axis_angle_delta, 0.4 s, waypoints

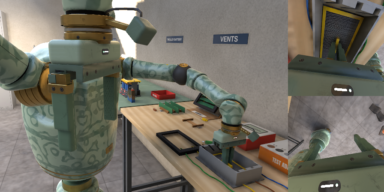R 351 -449 323, 0 0 -100, 0 -100 0, 110. L 588 74 22, 0 0 -100, -77 -64 0, 7. Base. Camera 517 -727 443, -29 93 -23, 95 30 2

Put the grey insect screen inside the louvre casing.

right position: 0.0 0.0 0.0
left position: 0.0 0.1 0.0; rotation: 0.06 -0.05 -1.00 0.6; gripper: 2.2
base: 0.0 0.0 0.0
